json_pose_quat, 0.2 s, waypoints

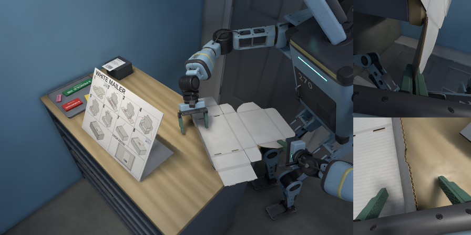R 604 -73 19, 1 50 -87, 100 1 1, 105. L 267 105 8, -1 -91 -42, -2 -42 91, 2. Base. Camera 863 635 836, -17 -69 -71, -97 26 -2
{"right": {"position": [0.604, -0.073, 0.019], "rotation": [0.178, -0.680, -0.687, -0.185], "gripper": 0.105}, "left": {"position": [0.267, 0.105, 0.008], "rotation": [0.540, 0.841, -0.011, 0.003], "gripper": 0.002}, "base": [0.000, 0.000, 0.000]}

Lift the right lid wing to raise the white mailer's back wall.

{"right": {"position": [0.606, -0.072, 0.006], "rotation": [0.165, -0.680, -0.687, -0.197], "gripper": 0.104}, "left": {"position": [0.271, 0.105, 0.008], "rotation": [0.537, 0.844, -0.001, 0.003], "gripper": 0.000}}
